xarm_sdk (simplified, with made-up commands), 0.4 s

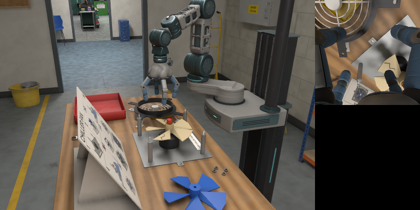R 420 17 153, 0 0 -100, 0 100 0, 107, tips 0 -61 158, 66 0 158, 0 65 158, -65 0 158. Base. Camera 723 1159 597, -23 -90 -38, -97 25 -1
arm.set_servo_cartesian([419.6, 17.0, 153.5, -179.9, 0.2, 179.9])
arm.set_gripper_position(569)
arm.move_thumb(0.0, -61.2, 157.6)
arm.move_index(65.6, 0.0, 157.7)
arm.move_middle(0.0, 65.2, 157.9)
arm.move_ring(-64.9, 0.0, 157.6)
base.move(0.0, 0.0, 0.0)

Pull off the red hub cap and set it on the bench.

arm.set_servo_cartesian([422.2, 71.8, 159.8, -180.0, 0.0, 180.0])
arm.set_gripper_position(388)
arm.move_thumb(0.0, -41.4, 157.6)
arm.move_index(47.2, 0.0, 157.7)
arm.move_middle(0.0, 47.4, 157.9)
arm.move_ring(-46.0, 0.0, 157.6)
